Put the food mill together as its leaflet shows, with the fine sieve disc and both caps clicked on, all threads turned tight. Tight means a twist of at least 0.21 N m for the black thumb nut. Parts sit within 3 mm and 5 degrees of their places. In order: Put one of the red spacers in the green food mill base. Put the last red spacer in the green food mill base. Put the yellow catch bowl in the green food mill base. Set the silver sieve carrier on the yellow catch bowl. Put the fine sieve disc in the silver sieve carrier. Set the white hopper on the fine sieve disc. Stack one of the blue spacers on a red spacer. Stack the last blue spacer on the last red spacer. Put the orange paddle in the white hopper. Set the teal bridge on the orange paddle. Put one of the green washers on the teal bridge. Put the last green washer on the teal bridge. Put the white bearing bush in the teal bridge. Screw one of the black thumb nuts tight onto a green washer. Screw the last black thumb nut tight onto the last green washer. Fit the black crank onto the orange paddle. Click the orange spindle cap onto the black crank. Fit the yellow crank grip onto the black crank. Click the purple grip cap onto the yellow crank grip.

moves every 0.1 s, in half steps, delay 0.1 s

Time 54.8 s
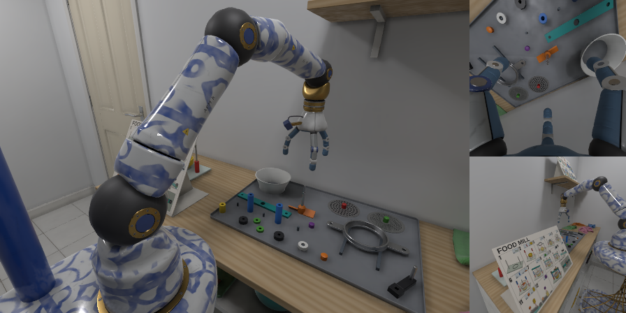C522 R559565417502600502510498599133t500425646i565537647m436537647e499487363

R556548457500516500500
R570560447502520501500
R576568443502520501500
R579570440500522500500
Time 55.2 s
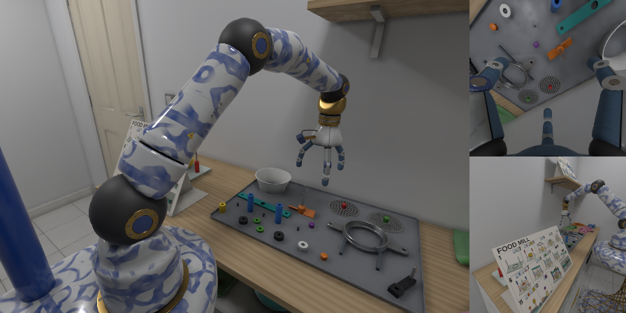C522 R571576408502600502522497598133t500425646i565537647m436537647e506492363

R581572440501522498500
R579570440501522498500
R579570440501522498500
R572564446501520498500
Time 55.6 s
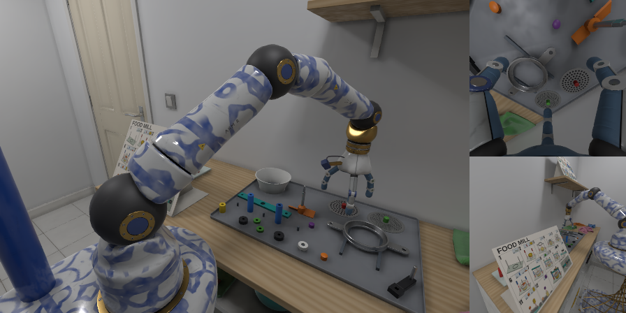C522 R587590397502600502535497594133t500425646i565537647m436537647e518503361

R562556453501518498500
R542538468501512498500
R525522481501506498500
R511510491500504500500
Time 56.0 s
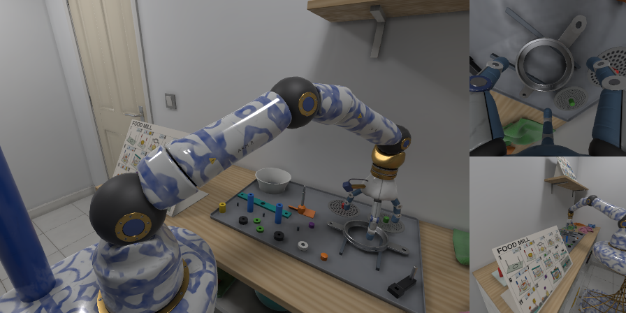C522 R602604385502600502549497587133t500425646i565537647m436537647e528515358

R505502497
R502500501
hold
hold
